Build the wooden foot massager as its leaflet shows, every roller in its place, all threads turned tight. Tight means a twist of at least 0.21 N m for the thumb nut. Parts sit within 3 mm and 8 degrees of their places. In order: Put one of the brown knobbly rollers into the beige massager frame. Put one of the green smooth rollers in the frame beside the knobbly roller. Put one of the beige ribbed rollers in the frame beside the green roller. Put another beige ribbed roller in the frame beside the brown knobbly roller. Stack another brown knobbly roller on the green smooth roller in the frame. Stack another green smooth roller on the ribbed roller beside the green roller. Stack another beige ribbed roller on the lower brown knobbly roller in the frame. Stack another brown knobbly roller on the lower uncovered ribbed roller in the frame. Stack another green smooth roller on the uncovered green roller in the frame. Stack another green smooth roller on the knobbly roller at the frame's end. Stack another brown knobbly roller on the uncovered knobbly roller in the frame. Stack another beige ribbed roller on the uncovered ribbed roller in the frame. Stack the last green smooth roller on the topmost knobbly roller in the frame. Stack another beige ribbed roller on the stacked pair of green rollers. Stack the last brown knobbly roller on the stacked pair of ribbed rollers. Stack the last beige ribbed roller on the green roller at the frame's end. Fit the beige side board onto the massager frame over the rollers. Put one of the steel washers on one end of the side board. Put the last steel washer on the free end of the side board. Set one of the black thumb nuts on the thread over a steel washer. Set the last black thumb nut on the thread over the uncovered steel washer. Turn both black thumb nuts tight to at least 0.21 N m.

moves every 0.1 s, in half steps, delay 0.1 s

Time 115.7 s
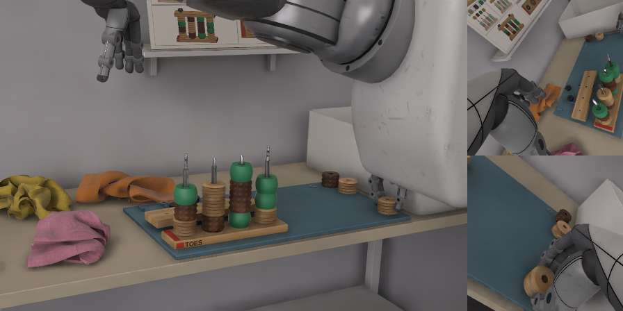C514 R583611601500600500453500588034t514525634i526575635m507575635r489544567e672517569 L455538536500600500480500402104t509510633i525388635m506387635r489387631e425476427

R450420475t501516496r500500497e474462520
R426430464t501516496r500501497e448482531
R410440458500498500500t501515497r500501497e435490536
R406444457t501515497r500501497e421496538
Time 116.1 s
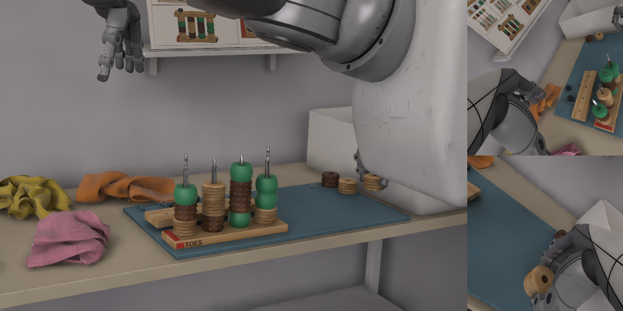C514 R571596596500600500453500588034t514525634i526575635m507575635r489544563e667511573 L455538536500600500480500402104t509510633i525388635m506387635r489387631e425476427

R405442455t500515497r500501498e413496537
R407442455t500516496r500501499e408492534
R408444456t500516496r500502499e407488531
R410444456t500516496e402488526
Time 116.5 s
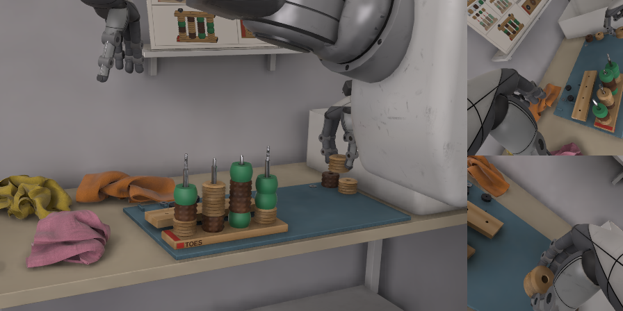C514 R551585588500600500452500588034t514525634i526575635m507575635r489546561e651509580 L455538536500600500480500402104t509510633i525388635m506387635r489387631e425476427

R410444456t500516497e396482522
R410444456t500516497e392480517
R408444456t500516497e393476513
R410448458t500516496e396478507
